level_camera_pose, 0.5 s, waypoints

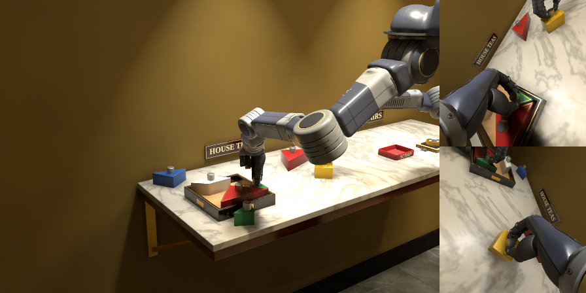R 357 553 1516, 0 100 0, -100 0 4, 16, tips 15 31 124, 24 61 125, 6 62 125, -10 40 62, -21 39 56. L 108 541 1316, 0 100 0, -4 0 -100, 15, tips 15 -30 124, 24 -59 125, 6 -61 125, -10 -43 56, -22 -42 51. Base. Camera 615, 0 31 95, 100 1 0
R589638629500600500400500504016t500500500i500500500m500500500r500500500l500500500 L527635579500600500496500400015t500500500i500500500m500500500r500500500l500500500 B500500500

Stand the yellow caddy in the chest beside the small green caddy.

R589628629500600500400500504001t501515496i499493498m500491497r500500496l500501496 L527635579500600500496500400020t500503500i500497500m500497500l501501501
